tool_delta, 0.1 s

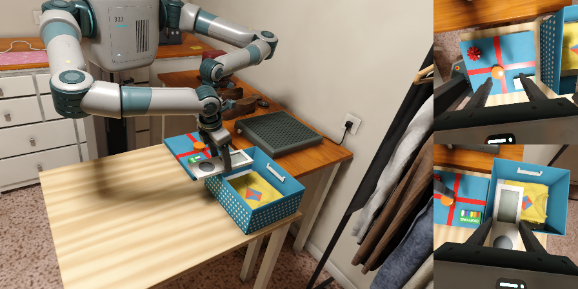R 88 610 805, 29 94 19, 53 0 -85, 74. L 28 634 1029, 0 100 -1, 53 -1 -84, 78. Base. Camera 765, 7 56 83, 99 -12 0

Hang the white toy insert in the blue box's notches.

R530523511499500500490 L500487509500500500500 B500500500
